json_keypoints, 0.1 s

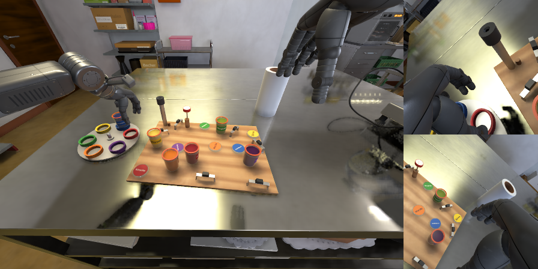R 421 -168 327, 0 0 -100, 100 0 0, 96, tips 15 -12 123, 21 106 124, 4 106 125, -13 107 122, -28 104 102. L 644 274 111, 0 1 -100, -100 8 0, 61, tips 15 -9 124, 24 -84 125, 6 -84 125, -10 -41 66, -21 -39 59. Base. Head 0 30. Camera 172 0 416, 76 0 -65, 0 -100 0
{"right": {"points": [421.5, -168.1, 447.3, 363.1, -168.1, 327.4, 479.1, -168.1, 327.1], "thumb": [15.0, -12.0, 123.1], "index": [21.1, 105.6, 124.2], "middle": [3.9, 106.3, 125.3], "ring": [-12.5, 106.7, 121.6], "little": [-28.2, 104.3, 102.2]}, "left": {"points": [644.0, 272.9, 231.0, 603.8, 277.0, 111.0, 684.1, 270.4, 111.0], "thumb": [15.4, -8.8, 124.2], "index": [24.0, -84.3, 125.4], "middle": [6.2, -84.4, 125.1], "ring": [-10.1, -40.7, 65.6], "little": [-21.3, -38.5, 59.0]}, "base": [0.0, 0.0, 0.000], "head": [0.000, 0.529]}

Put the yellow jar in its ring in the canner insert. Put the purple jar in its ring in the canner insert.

{"right": {"points": [421.4, -168.2, 447.1, 363.2, -168.1, 327.2, 479.2, -168.1, 327.1]}, "left": {"points": [613.5, 225.3, 230.2, 573.5, 230.6, 110.2, 653.3, 219.7, 110.2], "thumb": [15.9, -8.9, 124.2], "index": [24.0, -84.5, 125.4], "middle": [6.1, -84.7, 125.1], "ring": [-10.1, -40.2, 65.9], "little": [-20.8, -38.6, 58.7]}, "head": [0.001, 0.528]}
